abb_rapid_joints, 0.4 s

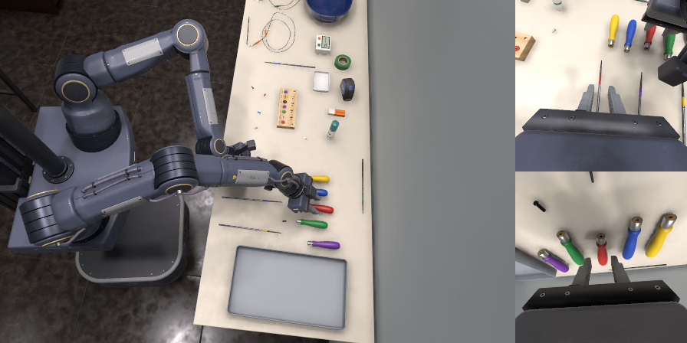R joints -18 75 -17 56 -46 25 62, 751 -107 42, 60 -14 -79, 23 97 0, 36. L joints 12 76 47 99 49 -66 101, 582 17 41, 67 0 -74, 1 -100 0, 26. Torso joints 535. Base. Camera 518 -477 1150, 4 40 -91, 100 -4 3
T_ROB_R: MoveAbsJ [-17.7,74.7,-17.3,56.5,-45.9,25.5,62.1], vmax, fine, tool0;
T_ROB_R: g_MoveTo 36.3;
T_ROB_L: MoveAbsJ [12.4,76.2,46.5,99.3,49.1,-65.7,100.7], vmax, fine, tool0;
T_ROB_L: g_MoveTo 25.7;
Set_torso [535.3];
Set_base [0.0,0.0,0.0];

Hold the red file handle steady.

T_ROB_R: MoveAbsJ [-18.5,75.7,-18.4,56.5,-45.8,25.5,64.0], vmax, fine, tool0;
T_ROB_L: MoveAbsJ [12.4,76.8,45.7,99.7,47.8,-66.1,101.7], vmax, fine, tool0;
Set_base [0.0,0.1,0.0];
